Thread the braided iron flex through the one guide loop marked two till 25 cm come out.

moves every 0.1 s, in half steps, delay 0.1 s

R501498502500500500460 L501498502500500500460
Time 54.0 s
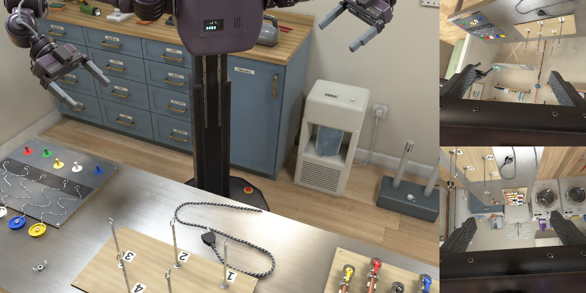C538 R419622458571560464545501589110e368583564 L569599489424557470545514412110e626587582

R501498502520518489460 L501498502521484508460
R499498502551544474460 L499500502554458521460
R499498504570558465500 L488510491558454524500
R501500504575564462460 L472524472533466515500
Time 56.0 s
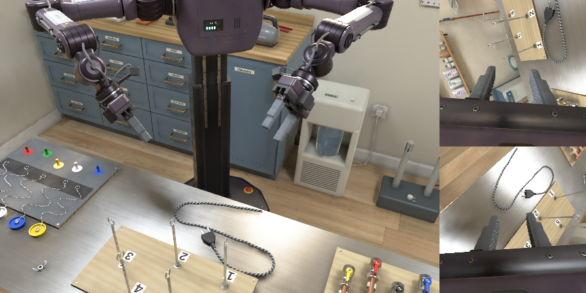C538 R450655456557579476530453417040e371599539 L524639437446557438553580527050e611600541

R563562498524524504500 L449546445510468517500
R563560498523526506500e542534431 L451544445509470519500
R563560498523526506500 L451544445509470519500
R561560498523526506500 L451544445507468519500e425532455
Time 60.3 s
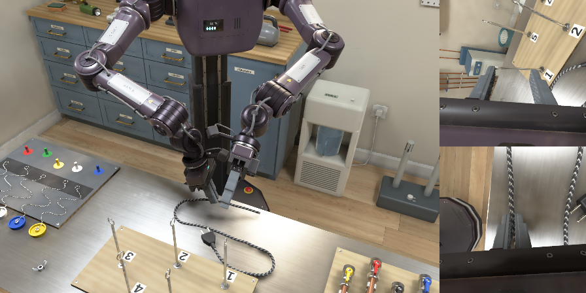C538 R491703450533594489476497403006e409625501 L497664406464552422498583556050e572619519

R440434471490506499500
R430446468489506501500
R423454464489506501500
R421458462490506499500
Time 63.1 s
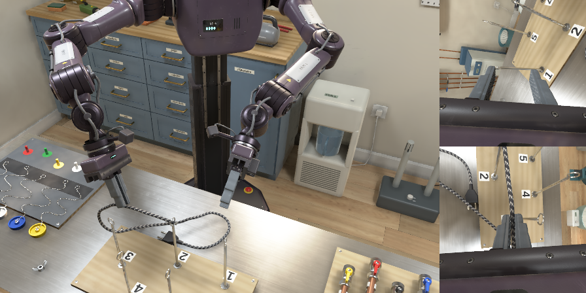C538 R441667410530586460461473412006e393608507 L497664406464552422498583556050e572619519

R539500478500488500500
R542500474500480500500
R543500472498474499500
R542498476498472499500
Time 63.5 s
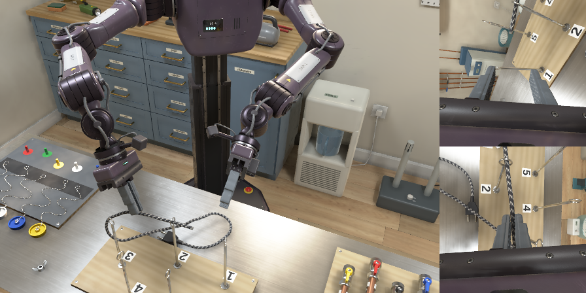C538 R449668404534587463469473409006e402608501 L497664406464552422498583556050e572619519

R540498482499472502500
R541498488499474502500
R539498494500478500500
R535500499500480500500
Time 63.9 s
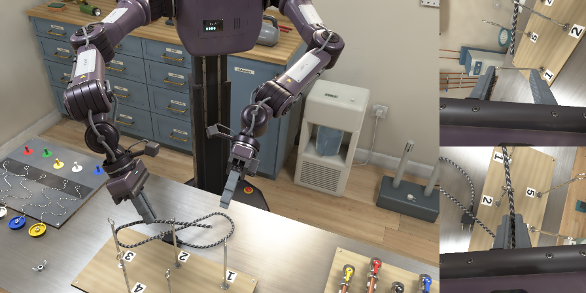C538 R458668399541586471489473404006e416604493 L497664406464552422498583556050e572619519

R531500500498482499500e595480478
R518496503e568486487
Re530496496
R501498511499500502500e513500499
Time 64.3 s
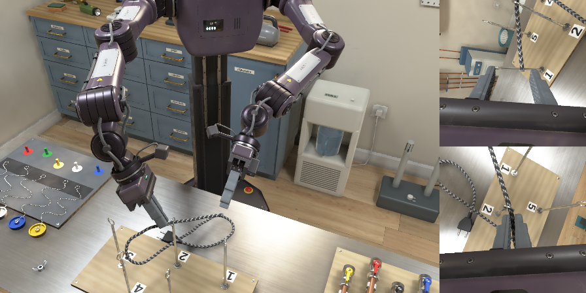C538 R464668397545586476501473404006e432600489 L497664406464552422498583556050e572619519

hold
hold
hold
hold
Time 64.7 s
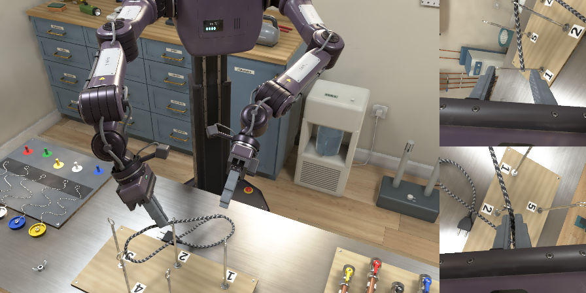C538 R464668397544586476502473404006e432600489 L497664406464552422498583556050e572619519

R501498511
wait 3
L492516498499498502482
L482532491
L479532484
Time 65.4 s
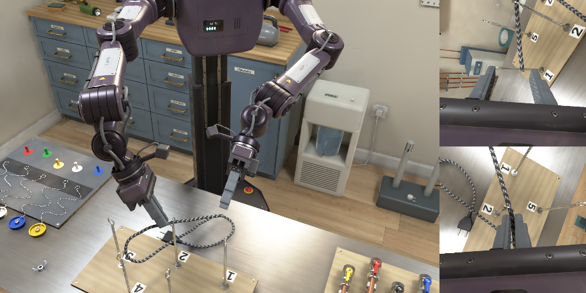C538 R464668397544587476502473404006e432600489 L496665406465551422497583556050e571620519

L484522477
L492512485
hold
hold
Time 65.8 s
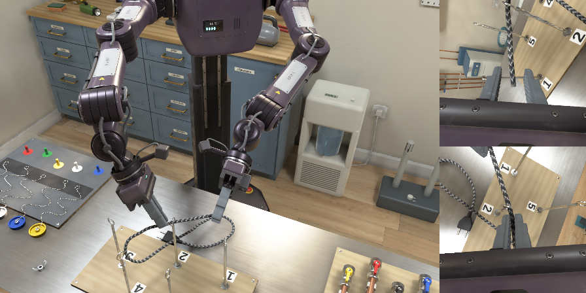C538 R464668397544586476502473404006e432600489 L492671401465551422497583556032e562622517

hold
hold
hold
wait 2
L502496507
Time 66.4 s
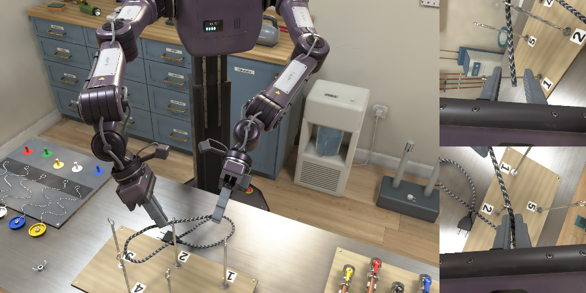C538 R464668397544586476502473404006e432600489 L492671401465551422497583556032e562622517

hold
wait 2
L501498504500500500468
hold
hold
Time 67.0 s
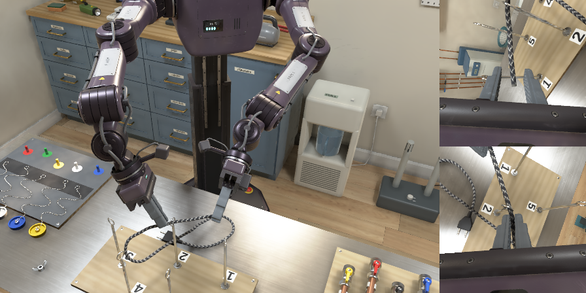C538 R464668397544587476502473404006e432600489 L492671402465551422497583556032e562622517

hold
hold
hold
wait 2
R503498511500500500524
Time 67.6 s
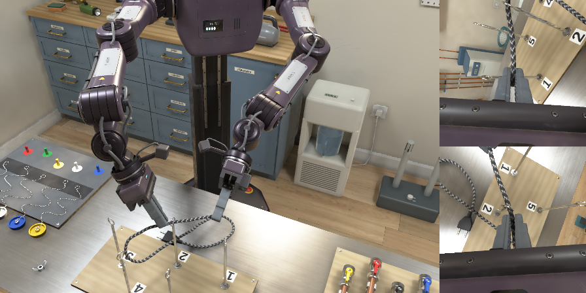C538 R464668397544587476502473404006e432600489 L492671402465551422497583556006e562622517

hold
hold
hold
hold
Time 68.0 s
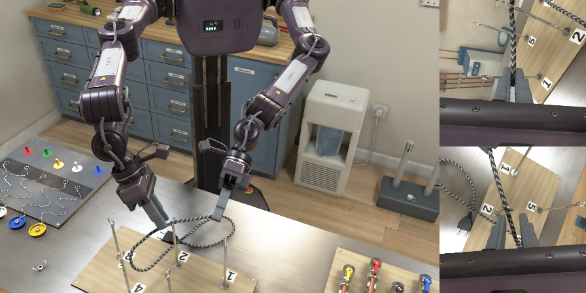C538 R464668397544587476502473404026e433600489 L493671401465551422497583556006e562622517

hold
hold
hold
hold
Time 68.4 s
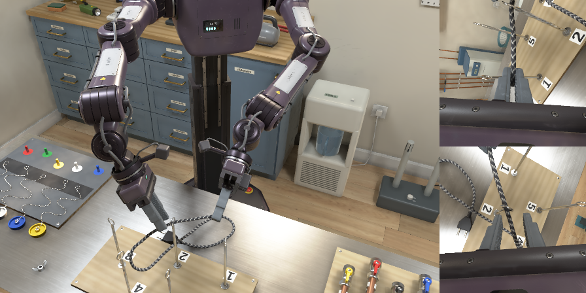C538 R464668397544587476502473404030e433600489 L492671402465551422497583556006e562622517

hold
R489482518 L522502510510496503500
R475464524e441488511 L542506520519490505500
R467454528e438484514 L550512538525486507500
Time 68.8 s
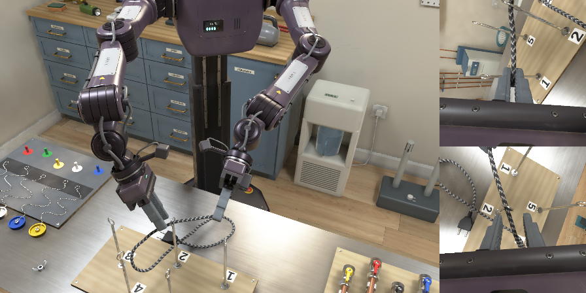C538 R463667397544587476502473404030e430600489 L494671402465553423495581558006e563622518

R469454531e457486513 L547520554529484508500e533500509
R470452527 L546528560529482508500
R470456525 L544532560529482506500
R473460524 L540542557529482506500
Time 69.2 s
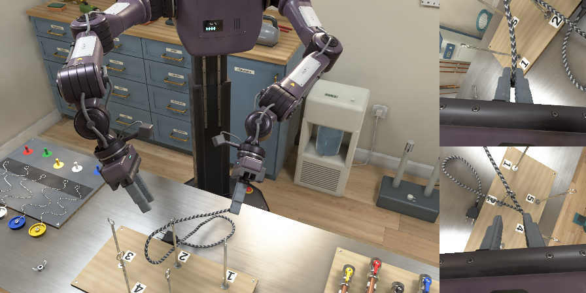C538 R455657401544586476501472404030e416596493 L504676412471567431483567572006e572623520

R476464520 L536548549530480504500
R488478513e496484501 L528558541530478504500
R498492508 L521564531528478504500
L515570521527478501500
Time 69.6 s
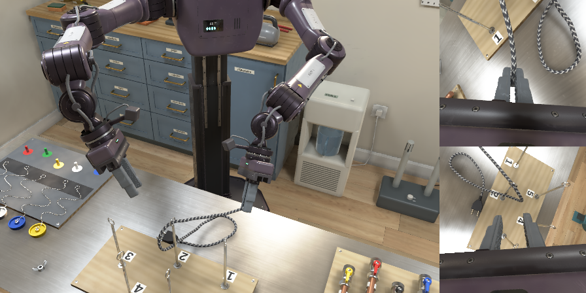C538 R450650404544586476501472404030e410593495 L512687422478580444468548582006e574626522

L513572514527476501500
L509566511525478501500
L508552510519482499500
L506526510511490499500
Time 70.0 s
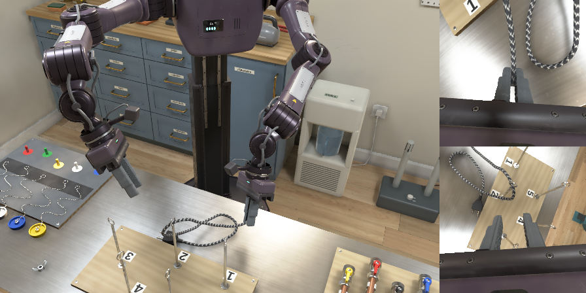C538 R450650404544587476502473404030e410592495 L514703425485590458454531583006e562628520

hold
L505498505
hold
hold
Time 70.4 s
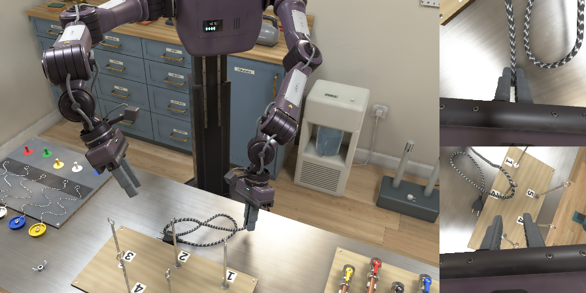C538 R450650404544586476502473404030e410592495 L515707426487592462450527582006e558628519

hold
R500498508
R502498509
hold
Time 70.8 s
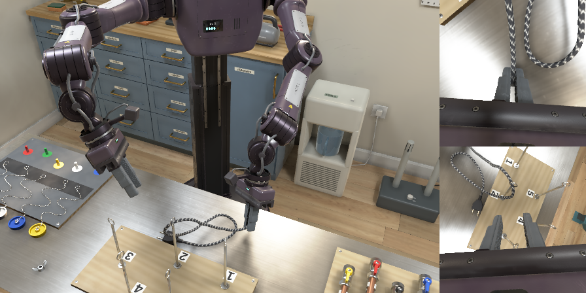C538 R450650404544587476502473404030e410592495 L515707426487592462450527582006e558628519

L502498507
hold
hold
hold
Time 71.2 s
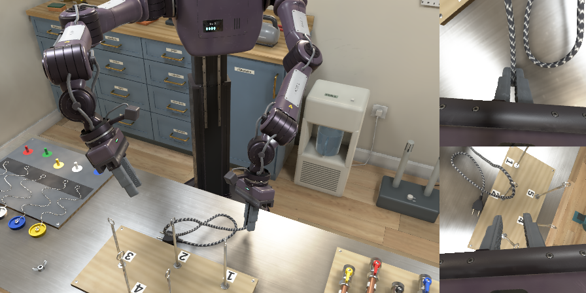C538 R450650405544587476502473404030e410593496 L514707426487592462450527582006e558628519

L503496505500498500516
hold
hold
hold
hold
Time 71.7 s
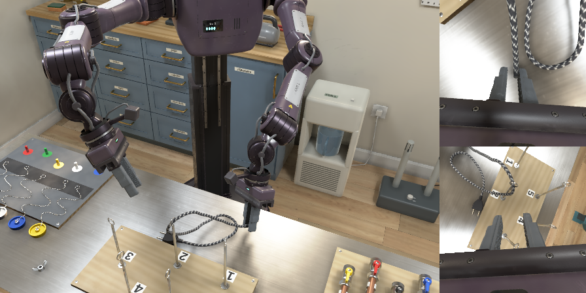C538 R450650405544587476502473404030e410593496 L515707426487592462449527582022e558628519

hold
hold
hold
hold
L503476511500500500528
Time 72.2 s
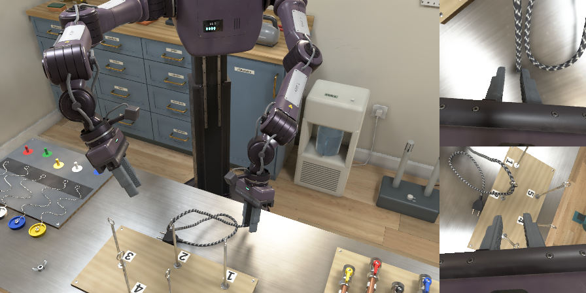C538 R450650405544586476502473404030e410593496 L515707426487592462449527582022e558628519

L506454516
R502498507 L507438519
L508430523
L508426523
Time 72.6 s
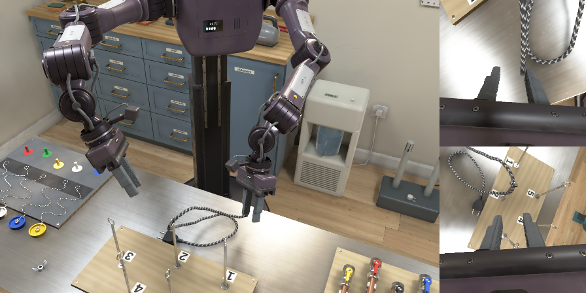C538 R450650405544587476502473404030e410593496 L515696429488592462449527582043e564627520

L507430521e519478497
L505442518e514476495
L505456514
L504474509
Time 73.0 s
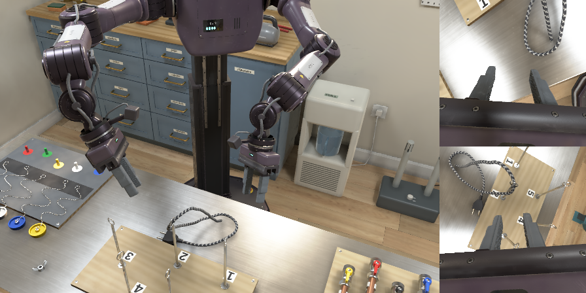C538 R450650405544586476502473404030e410593496 L517683432488591462449527582050e570623520

hold
hold
hold
hold
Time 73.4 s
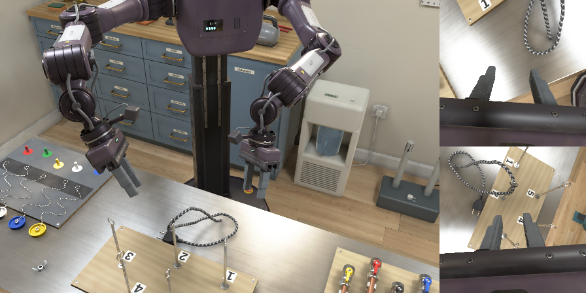C538 R450650405544587476502473404030e410593496 L517681433488592462449527582050e570622519

hold
hold
hold
hold
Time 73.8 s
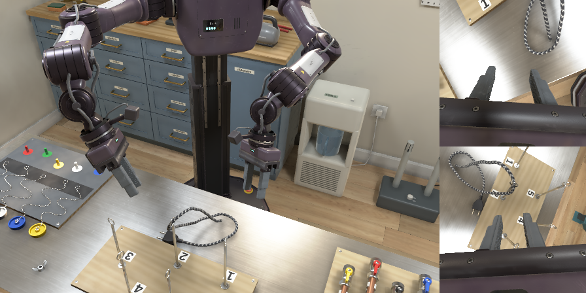C538 R450650405544587476502473404030e409593496 L517681433488592462449527582050e570622519

hold
hold
hold
hold
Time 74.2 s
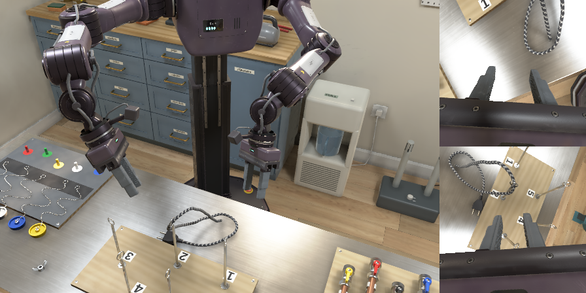C538 R450650405544587476502473404030e409593496 L517681433488592462449527582050e570622519

done
